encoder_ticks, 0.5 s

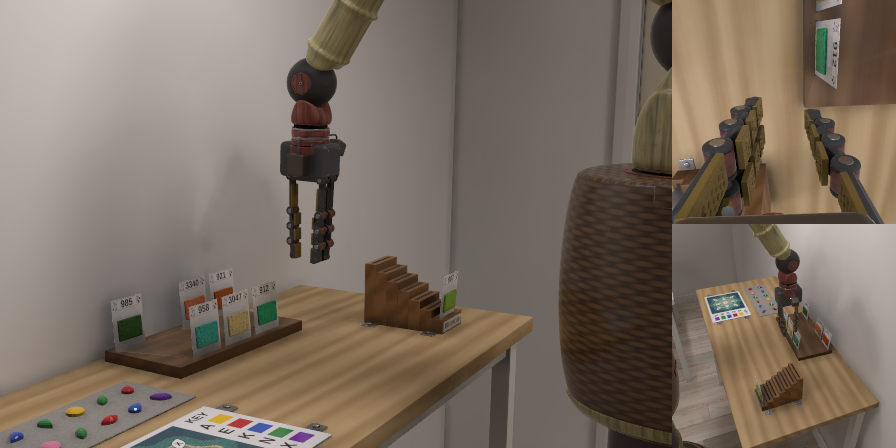R joints -10 32 31 84 -2 31 -84, 632 102 957, 3 -1 -100, 100 9 3, 36. Torso joints 382. Camera -361 1386 1268, 58 -80 -16, -81 -59 1
1935,2416,2405,3000,2029,2398,1097,36,382

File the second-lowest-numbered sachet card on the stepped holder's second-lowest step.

1891,2507,2374,2900,2036,2430,1139,36,382
